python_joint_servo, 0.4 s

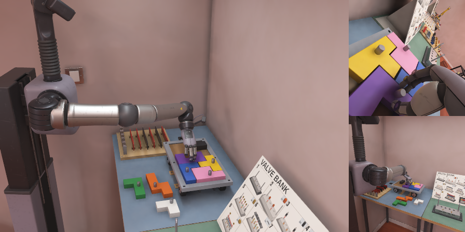R joints 84 -11 77 37 -112 -100 128, 585 20 106, 1 1 -100, 18 -98 -1, 25, tips 13 21 104, 20 58 105, 6 58 106, -8 34 54. Torso joints 816. Base. Camera 558 -1222 873, -3 91 -42, 100 4 1
arm.servo_j([1.473, -0.184, 1.337, 0.641, -1.960, -1.750, 2.229])
arm.gripper.move(0.025)
arm.move_thumb(0.013, 0.021, 0.104)
arm.move_index(0.020, 0.058, 0.105)
arm.move_middle(0.006, 0.058, 0.106)
arm.move_ring(-0.008, 0.034, 0.054)
torso.move(0.816)
base.move(0.000, 0.000, 0.000)

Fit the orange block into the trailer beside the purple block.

arm.servo_j([1.512, -0.157, 1.347, 0.699, -1.941, -1.784, 2.241])
arm.move_thumb(0.012, 0.020, 0.104)
arm.move_index(0.020, 0.059, 0.105)
arm.move_ring(-0.008, 0.034, 0.055)
